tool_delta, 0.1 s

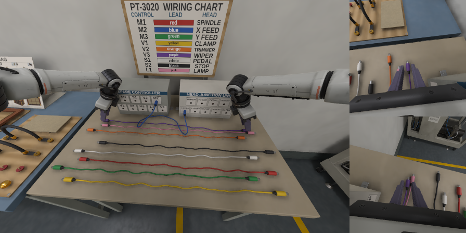R 359 439 390, 50 87 2, 4 0 -100, 26. L -380 438 459, -50 86 10, 7 -7 99, 26. Base. Head 3 44. Camera 486, 0 69 72, 100 0 0

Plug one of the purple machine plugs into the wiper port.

R500500502500500500500 L500501501500500499500 B500500500
